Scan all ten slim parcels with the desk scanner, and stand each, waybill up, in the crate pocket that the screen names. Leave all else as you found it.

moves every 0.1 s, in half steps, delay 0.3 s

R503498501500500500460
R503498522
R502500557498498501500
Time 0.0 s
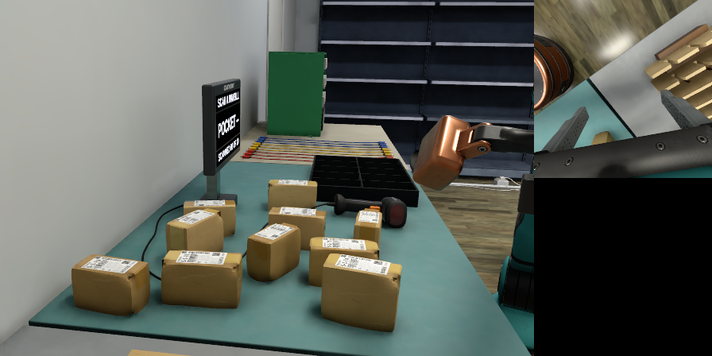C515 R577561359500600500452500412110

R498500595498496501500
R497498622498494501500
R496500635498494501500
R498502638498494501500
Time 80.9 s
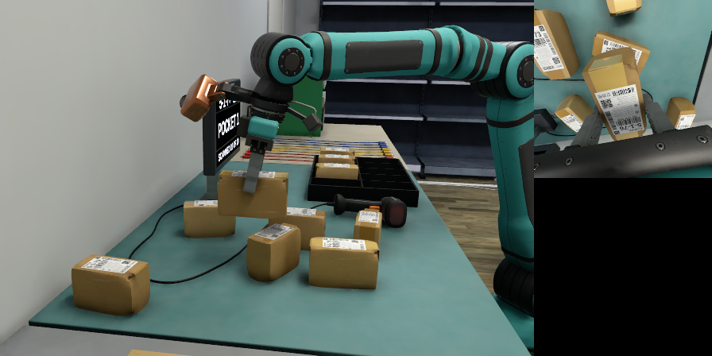C515 R496560457479598501493500400056

R582496623
R583496625
R581494626
R581494626502502499500
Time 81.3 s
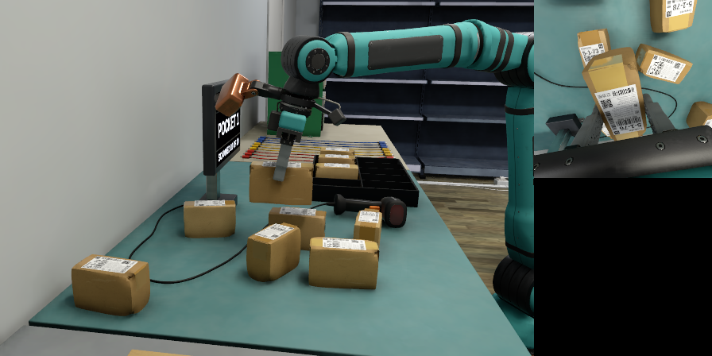C515 R509560478479598501492499400056

R580496624
R580496624
R579496626501502502500
R578496628
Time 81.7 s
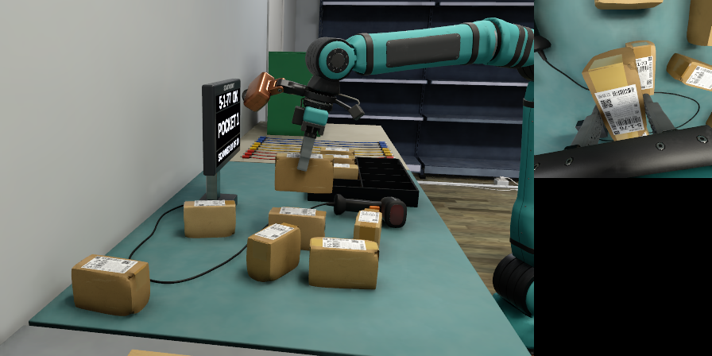C515 R522559499479598501492499400056

R578496628
R576496629502502499500
R575496628
R574496629
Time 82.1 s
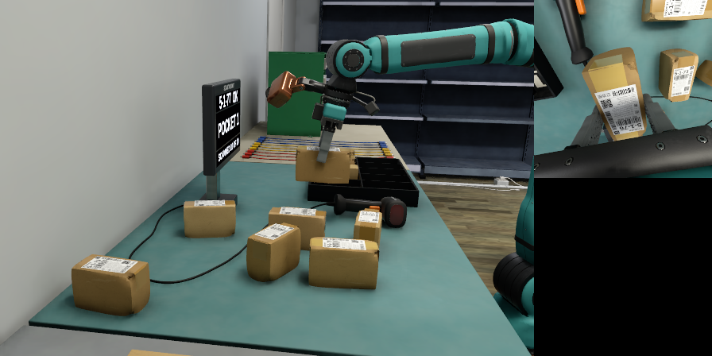C515 R535559520479598501491499400056

R574496629
R574498629500502500500
R572496630
R572498630
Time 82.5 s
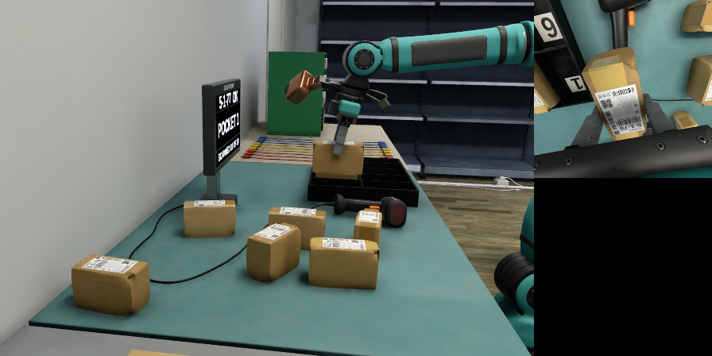C515 R547559541479598502490499401056

R570496631503502501500
R570498631
R570496634
R569496632502502499500
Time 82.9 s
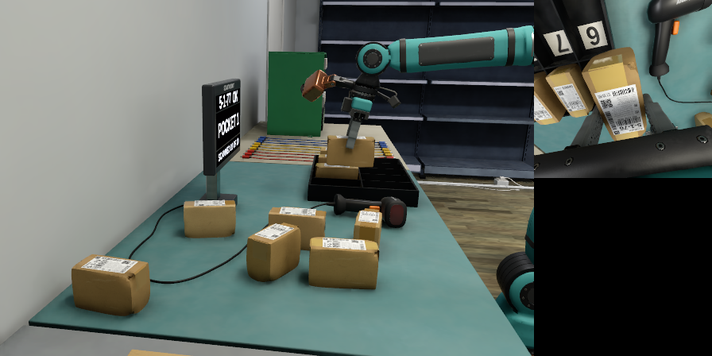C515 R558560563479598501489499401056

R567496633
R565496634
R565496634
R565496634502502499500
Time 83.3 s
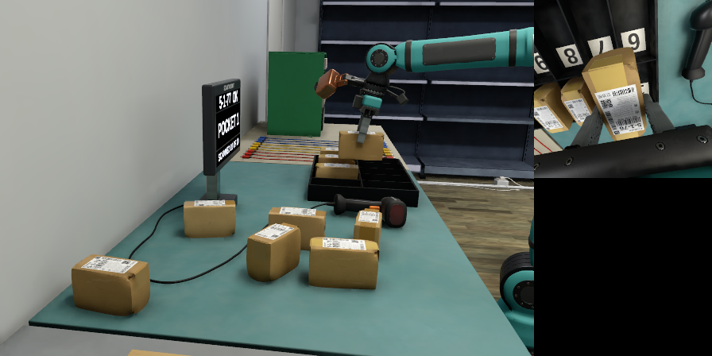C515 R570560584479598502488499401056

R565496634
R564498635
R562498637
R562502637502502499500
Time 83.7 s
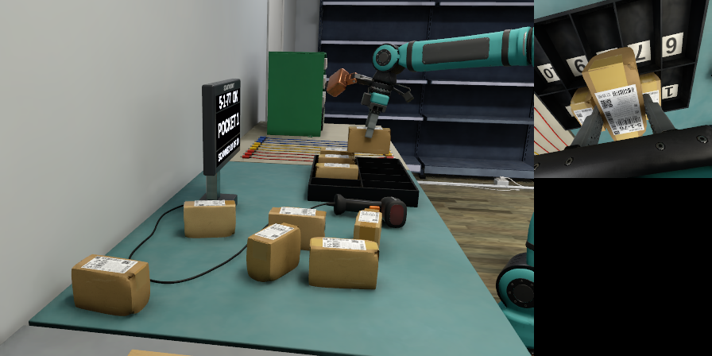C515 R580559607479598502488499401056

R561508635
R555522627
R551536613
R535550582
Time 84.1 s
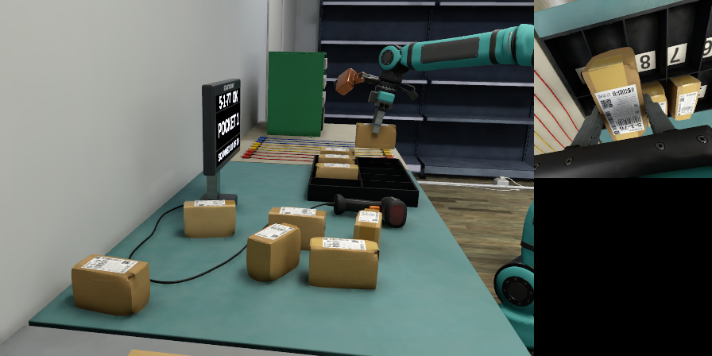C515 R589560626479598502487499401056

R523554552
R511540524
hold
hold
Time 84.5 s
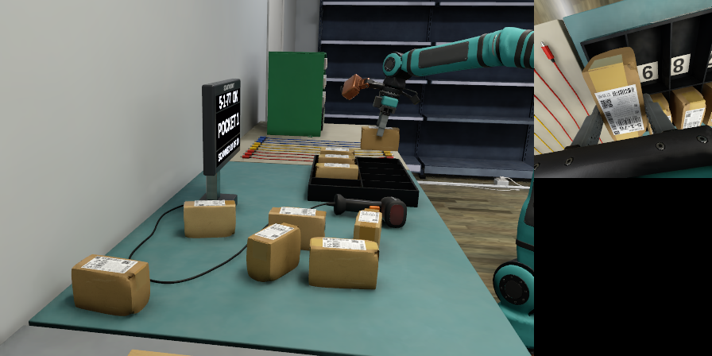C515 R598566646479598502486499401056

hold
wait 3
R499498496
hold
hold
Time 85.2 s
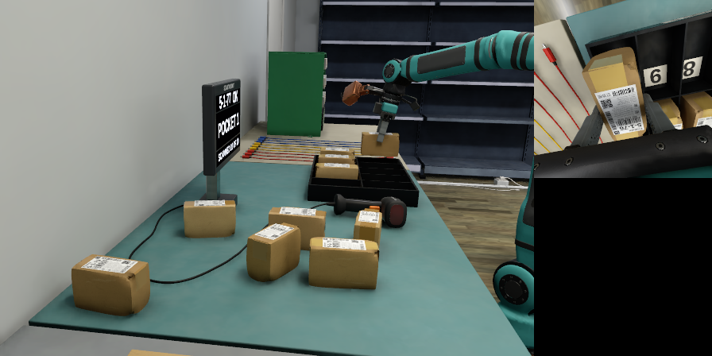C515 R599571648480598503486500401056

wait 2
R501522497
R501550497
R502570496
R503570498
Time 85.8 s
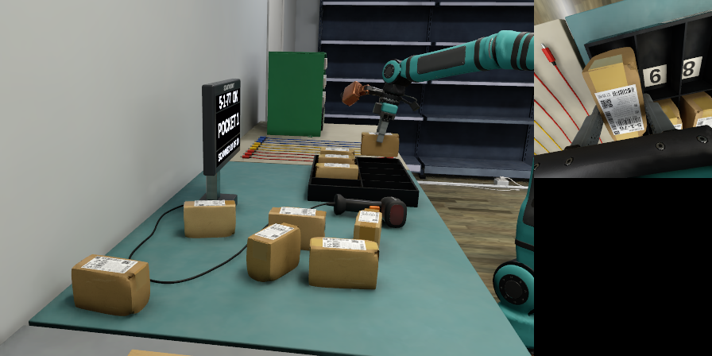C515 R599571648480598503486500401056

R503556498
R503544498
R502526496
R502512496500502500510
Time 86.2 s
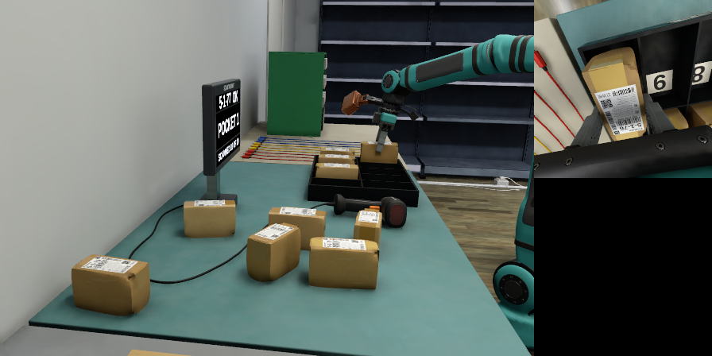C515 R599581648480598503487500401056

R501500497500502500509
hold
hold
hold
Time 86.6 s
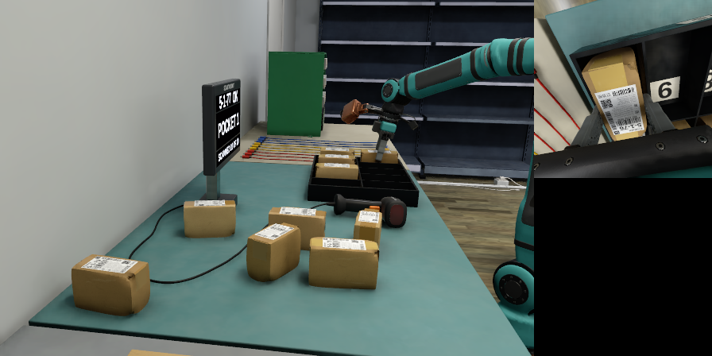C515 R599587648480598503486500401059

hold
R499458496500498500500
R497420488500498500506
R481402457501492502500
R465418422500488500500
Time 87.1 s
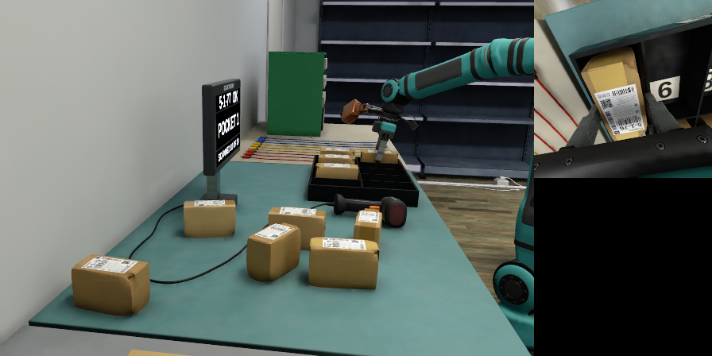C515 R599587648480598503486500401065

R449448390500482500500
R441474376500480500500
R439490368500480500500
R438498366498480501500
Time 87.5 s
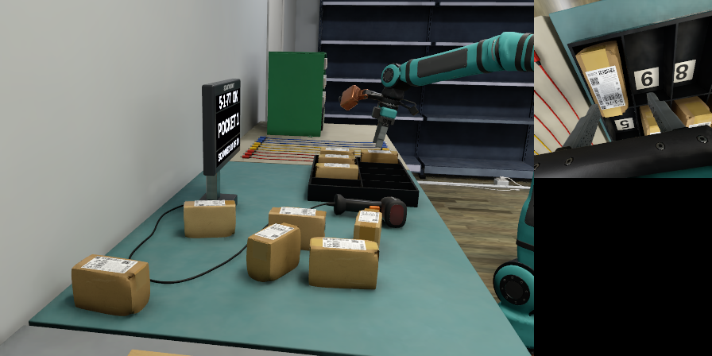C515 R595573640479598502490500400071

R436498367498478501500
R436500367498478501500
R438498366498478501500
R438498366498478501500
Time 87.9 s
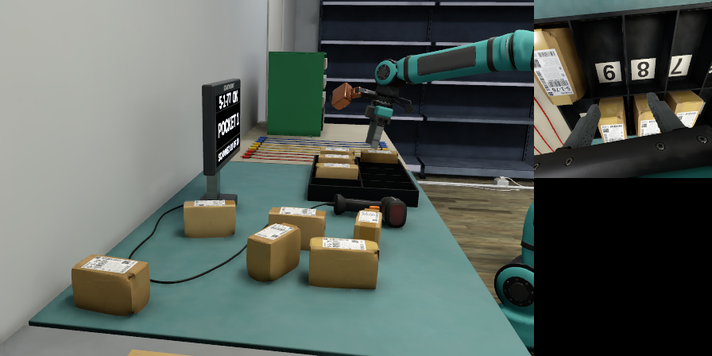C515 R585571619480598500502500400071

R438498366499478503500
R438498366499480503500
R438500366498480501500
R438500366498478501500
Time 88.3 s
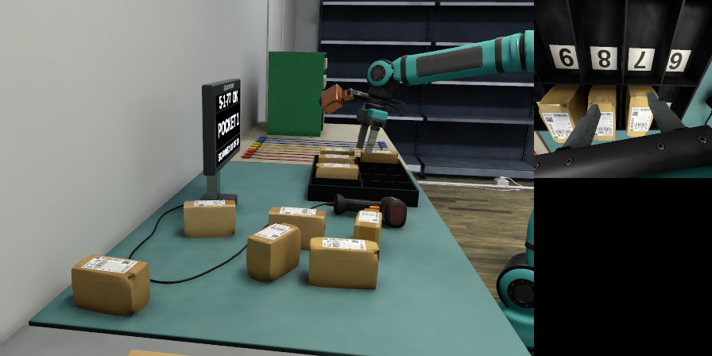C515 R576571600480598498513500401071

R436500367498478501500
R436498367498478501500
R438498366498478501500
R438498366497478502500
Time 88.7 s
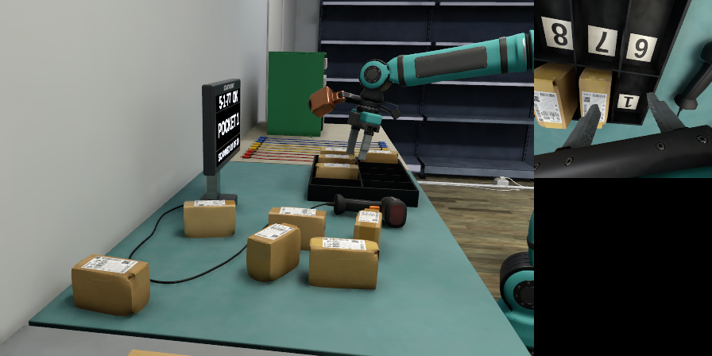C515 R564571576481598495526501403071

R438498366497480502500
R438498366498480501500
R435500366498480501500
R436500365498478501500
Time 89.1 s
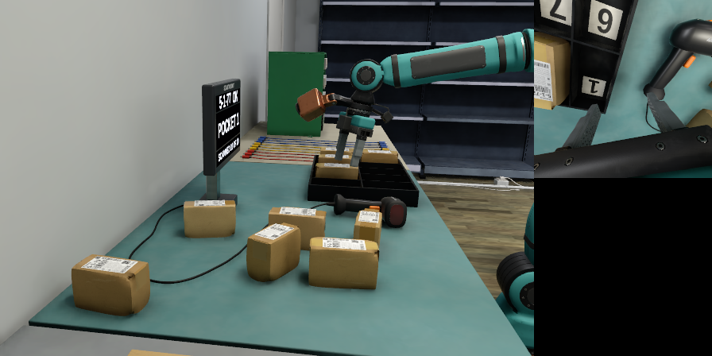C515 R554571554481598493538501408071

R438500366497478499500
R438498366497478499500
R439498368497478499500
R436498367498478501500
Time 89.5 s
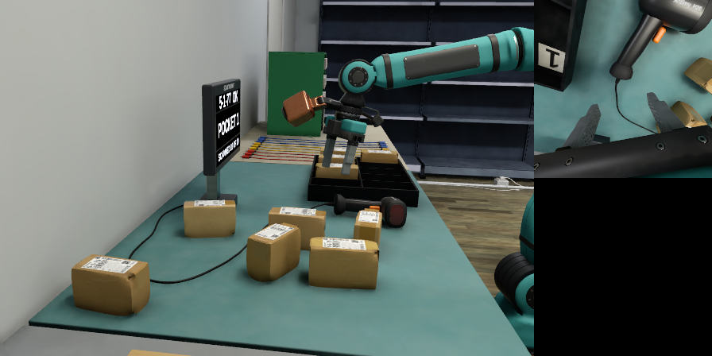C515 R543571532482598491549501413071

R437500369498478501500
R437500369498478501500
R439500368498480501500
R438498366498480501500
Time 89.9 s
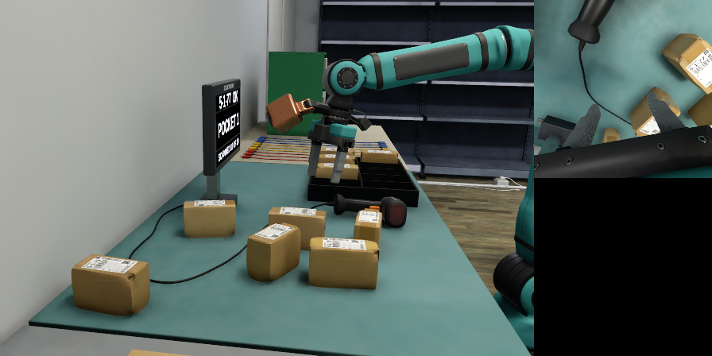C515 R533571510484598488559500419071

R438498366498480501500
R439498368498478501500
R437500369497478499500
R439500372497478499500
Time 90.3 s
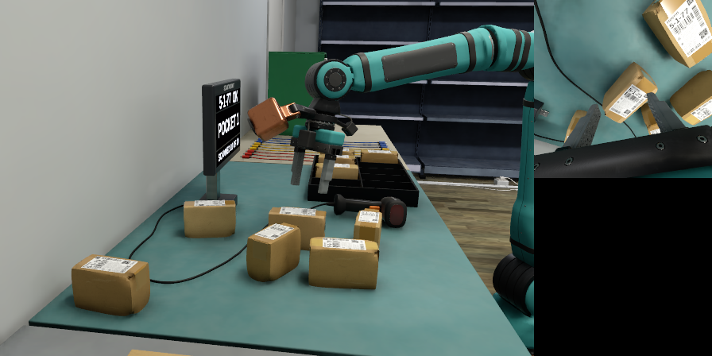C515 R523571488485598487568501427071

R442500380498480501500
R449498390498482501500
R457496403498486501500
R464496421498488501500
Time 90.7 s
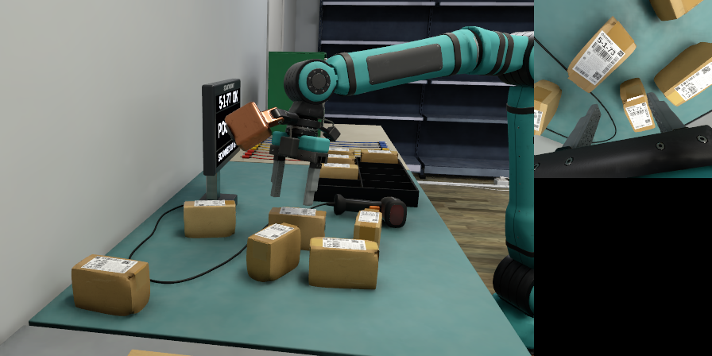C515 R512571467487598485577500436071

R477498448498492501500
hold
hold
hold
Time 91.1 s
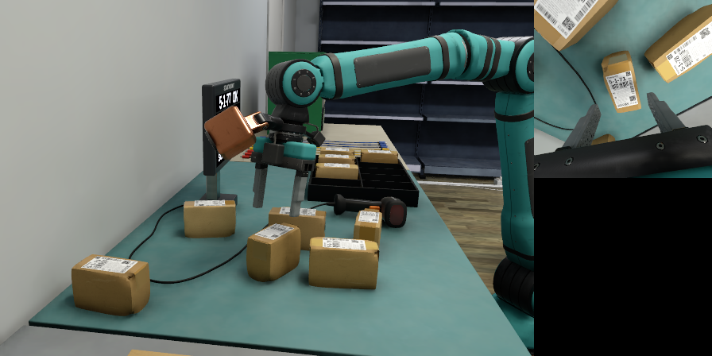C515 R505571451488598483582500443071

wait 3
R504496502
hold
hold
R505524504500500500496
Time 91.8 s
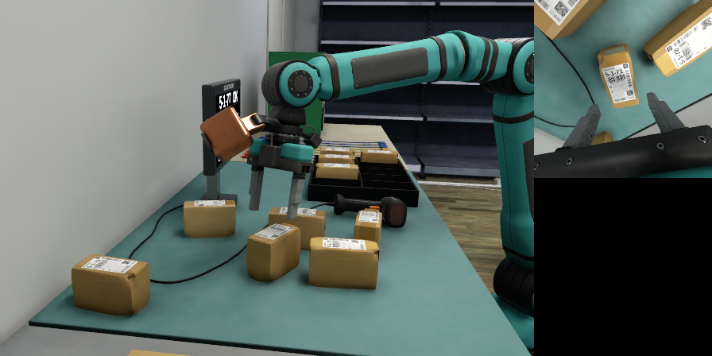C515 R504571449488598483583500444071

R505552504
R503572505500500500496
R503574505
R503564505
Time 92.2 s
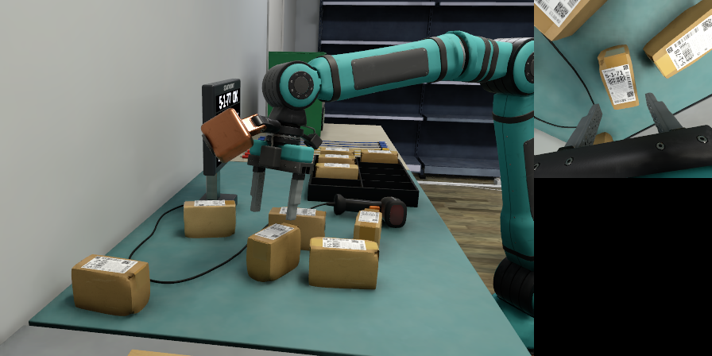C515 R504571449488598483583500444067

R505550504
R504530502
hold
hold
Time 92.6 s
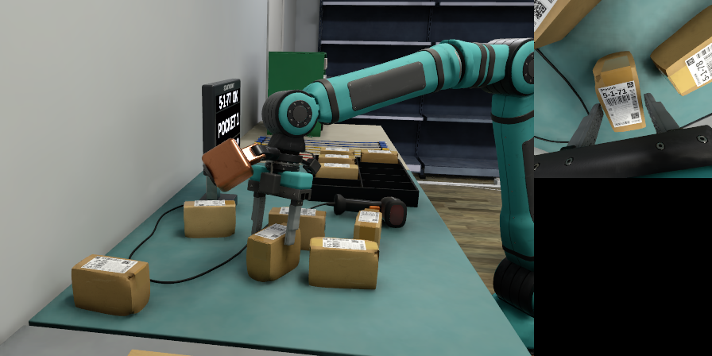C515 R504585450488598483583500444063

R503496501500500500496
hold
R503496501500500500496
hold
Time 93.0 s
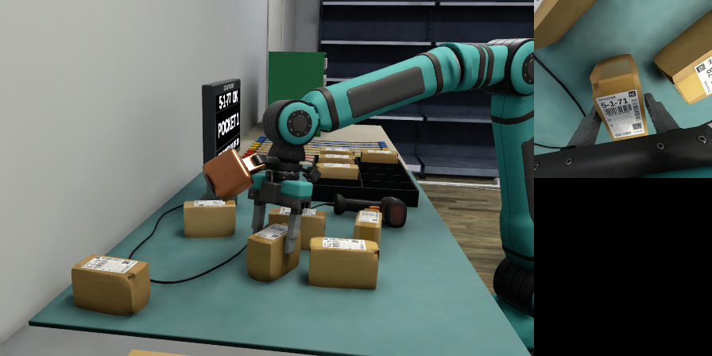C515 R504588450488598483583500444063

R503498501500500500496
hold
R503496501500500500496
hold
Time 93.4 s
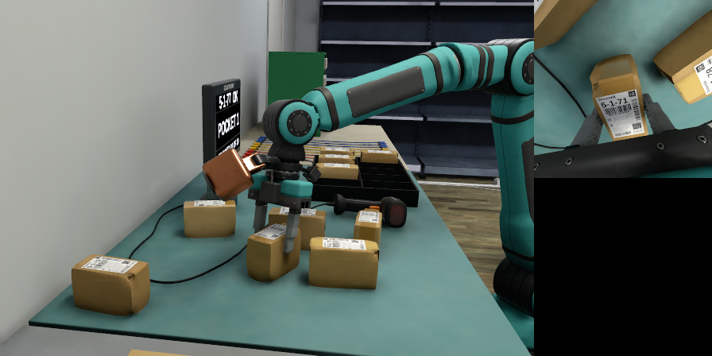C515 R504588450488598483583500444054

R503496501500500500496
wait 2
R503462501
R504424502
R511388512500502500500
R520374530498506501500
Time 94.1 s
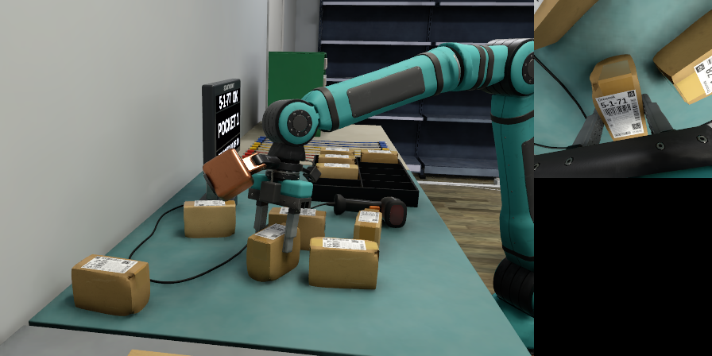C515 R505588450488598483583500444053

R539390558498514501500
R556412588500520500500
R570448609500526500500
R576472618500528500500
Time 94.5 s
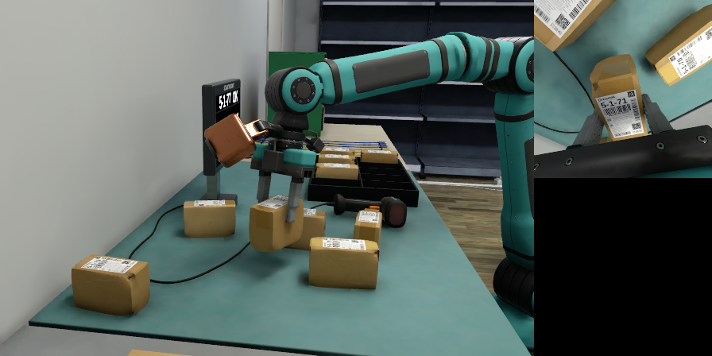C515 R506571453488598483582500442053

R579488623500528500500
R579494623503528501500
R580496624503528501500
R580498624503528501500
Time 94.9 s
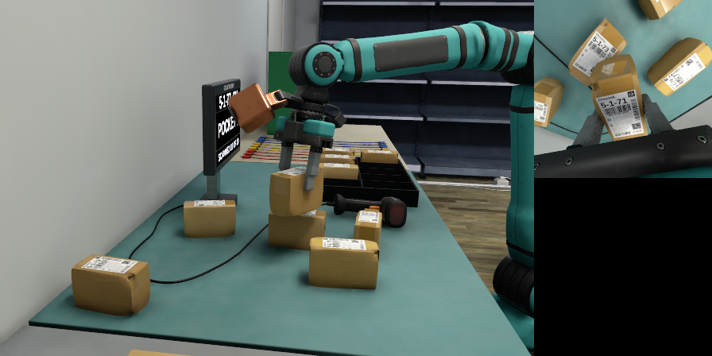C515 R517563470486598484572499431053

R580498624502528499500
R580498624502530499500
R580496624502530499500
R580496624500530500500
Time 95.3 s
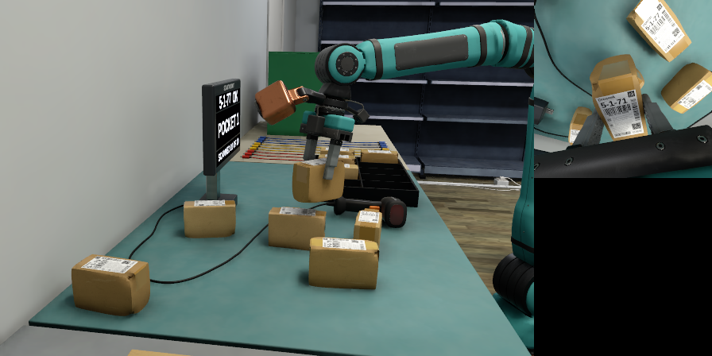C515 R530563491483598487560500420053

R581496626500528500500
R581498626500528500500
R581498626503528501500
R580498624503530501500
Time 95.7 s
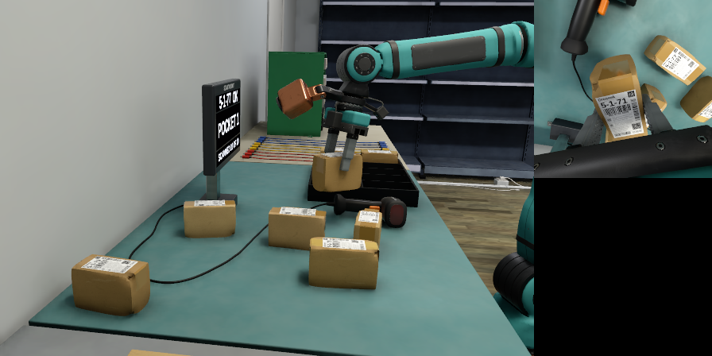C515 R542563511482598490546499411053

R580496624503530501500
R580496624502530499500
R580498624502528499500
R579498626502528499500
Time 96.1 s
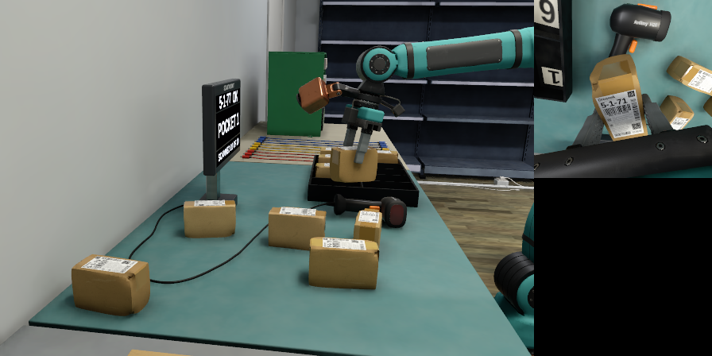C515 R554563530480598492533499405053

R580498624502528499500
R580496624502530499500
R580500624502530499500
R579504626502530499500
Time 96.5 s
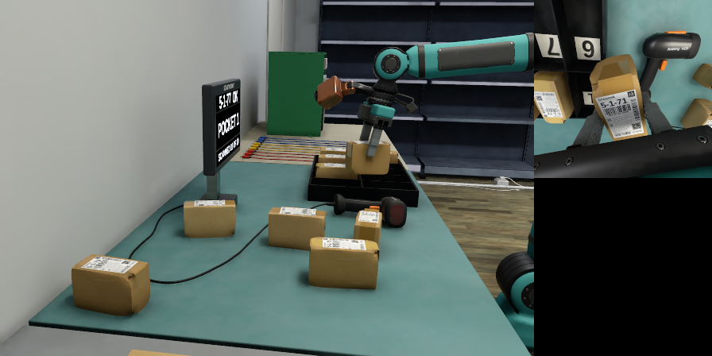C515 R568563553479598496514499401053

R574512619502526499500
R569522608503524498500
R554534582503518498500
R538542557502514499500
